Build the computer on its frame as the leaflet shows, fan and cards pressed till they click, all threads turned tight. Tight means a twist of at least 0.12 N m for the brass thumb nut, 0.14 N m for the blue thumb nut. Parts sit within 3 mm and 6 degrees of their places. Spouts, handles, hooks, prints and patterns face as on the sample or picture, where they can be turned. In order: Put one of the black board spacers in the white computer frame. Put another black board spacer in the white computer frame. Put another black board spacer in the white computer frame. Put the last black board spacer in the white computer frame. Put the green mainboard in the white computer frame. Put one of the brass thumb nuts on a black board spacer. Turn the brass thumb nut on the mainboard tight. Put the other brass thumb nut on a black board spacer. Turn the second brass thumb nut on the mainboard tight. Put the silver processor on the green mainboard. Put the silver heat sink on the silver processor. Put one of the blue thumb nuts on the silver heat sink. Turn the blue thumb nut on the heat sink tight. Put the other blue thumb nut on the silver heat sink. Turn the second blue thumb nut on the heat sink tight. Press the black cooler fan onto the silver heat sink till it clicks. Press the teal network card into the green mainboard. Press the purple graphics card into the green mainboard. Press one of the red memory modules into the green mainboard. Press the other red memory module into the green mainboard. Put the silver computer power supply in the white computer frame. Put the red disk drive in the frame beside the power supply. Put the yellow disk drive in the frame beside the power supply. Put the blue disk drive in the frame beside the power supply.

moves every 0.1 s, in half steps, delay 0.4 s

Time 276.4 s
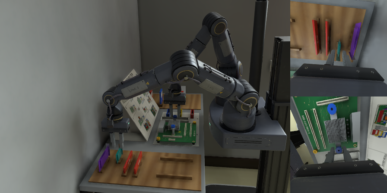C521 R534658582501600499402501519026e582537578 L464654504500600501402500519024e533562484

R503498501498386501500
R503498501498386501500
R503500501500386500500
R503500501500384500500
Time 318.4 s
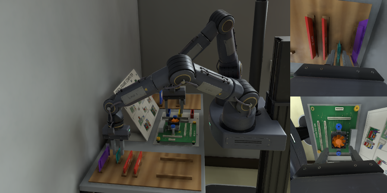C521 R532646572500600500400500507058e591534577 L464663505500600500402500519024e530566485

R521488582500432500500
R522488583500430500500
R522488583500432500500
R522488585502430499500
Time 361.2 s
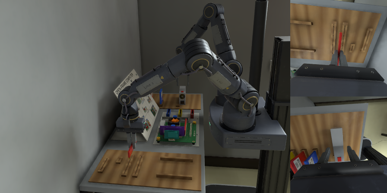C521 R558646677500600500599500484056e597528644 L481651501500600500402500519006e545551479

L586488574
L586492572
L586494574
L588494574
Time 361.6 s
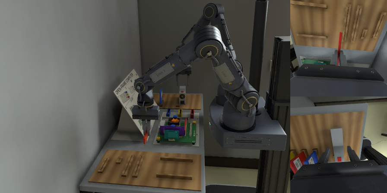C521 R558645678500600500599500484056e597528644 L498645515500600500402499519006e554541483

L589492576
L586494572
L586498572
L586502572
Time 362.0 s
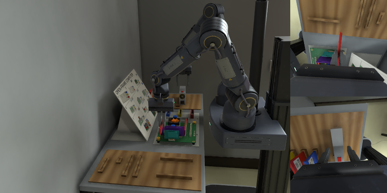C521 R558645678500600500599500484056e597528644 L515643531500600500402499519006e559536488

L585510571
L577520565
L559528550
L544536536
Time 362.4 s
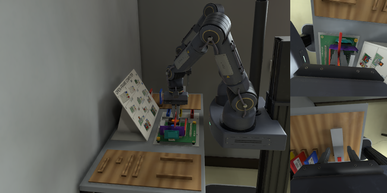C521 R558645678500600500599500484056e597528644 L533643546499600500402499519006e561533494

L525544519500500500500
L513548508
L505544503
L502534499e472520524
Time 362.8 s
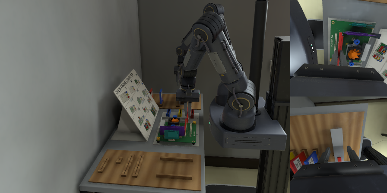C521 R558646678500600500599500484056e597528644 L549646560500600500402500519006e556533504

L502522499
L501512497
hold
hold
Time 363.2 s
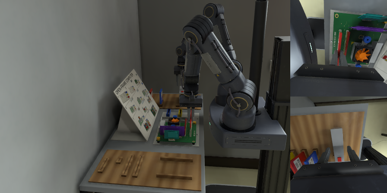C521 R558646678500600500599500484056e597528644 L552656563500600500402500519006e550536514

hold
L500500500
hold
hold
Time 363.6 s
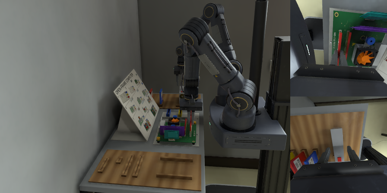C521 R558646678500600500599500484056e597528644 L552659562500600500402500519006e547538516

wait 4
L501500497
hold
hold
L501498497
hold
hold
hold
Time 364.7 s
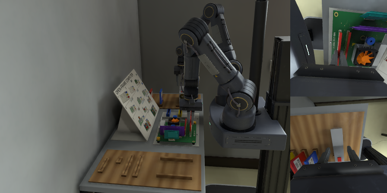C521 R558646678500600500599500484056e597528644 L552660562500600500402500519006e547538516

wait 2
L503506497502500499500
L503512497
L503516497
L501518497
L501518497
L502520499
L502524499
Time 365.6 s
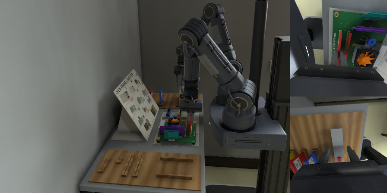C521 R558646678500600500599500484056e597528644 L552661562500600501402500519006e546538516

L502528499
L502530499
L502528499
hold
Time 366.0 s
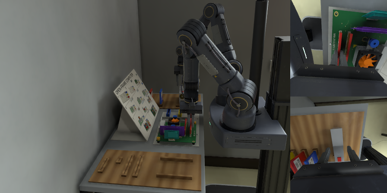C521 R558645678500600500599500484056e597528644 L552663562500600501402500519006e545539519

hold
L502516499
L502508499
L502502499
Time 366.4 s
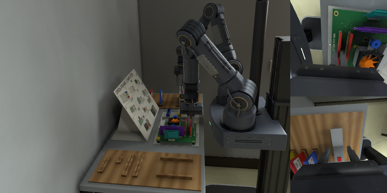C521 R558646678500600500599500484056e596528644 L552664562500600501402499519006e544540520

L502498499
hold
hold
hold
L502498499500500500510
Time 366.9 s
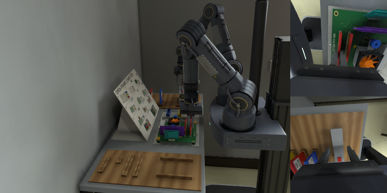C521 R558646678500600500599500484056e597528644 L552664562500600501402500519006e545540520

L502500499500500500509
hold
hold
hold
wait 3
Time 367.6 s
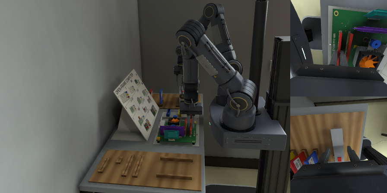C521 R558645678500600500599500484056e597528644 L552664562500600501402500519015e544540520

R499504492 L501488497
R498510488503498501500 L501476497
R498522488 L501460496
R499532492 L499448492
R501538496 L493446479500494500500
R502540499 L486446465500488500540
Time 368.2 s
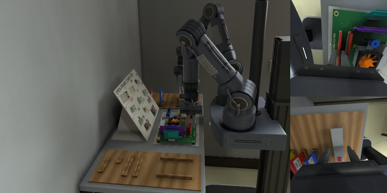C521 R557646677500600500599500484056e597528644 L552663562500600501402500519015e545540519

R502534499 L478450442500482500540
R502528499 L470452424500476500540
R501518497500500500500 L464458411500470500540
R502510499500500500460 L462466405500470500540
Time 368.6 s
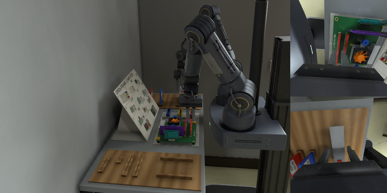C521 R557653676500600501599500485056e591530644 L551653559500600501401500516015e551535510

R500502500500500500460 L460470401500468500540
R500500500500500500460 L460472400500468500528
R502498499500500500460 L461474403498468501500
R502500499500500500460 L458474400497468499500
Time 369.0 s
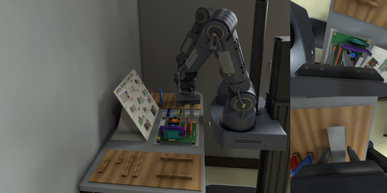C521 R557659676500600501599500485056e586533647 L544643543500600501400500498034e567530494

L459474402497468499500
L460476401498468501500
L466478412498472501500
L470480424500476500500
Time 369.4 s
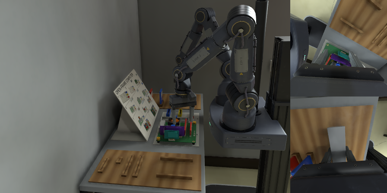C521 R557659676500600500599500485040e586533647 L536638523500600501403500475070e582527487

L477484444500482500500
L486490465498488501500
L494494481498494501500
L498496488498496501500
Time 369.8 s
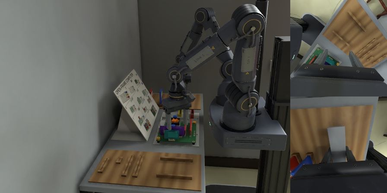C521 R557659676500600500599500485040e586533647 L527633504500600501411501455070e587527487

hold
hold
hold
hold
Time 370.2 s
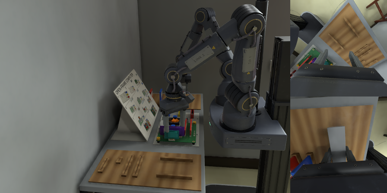C521 R557659676500600500599500485040e586533647 L524631497500600501414501448070e587527486

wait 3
R502490499
R501478497 L503500501
R499464490501506502500
R496458476501514502500 L502498499
R492456458500524500500
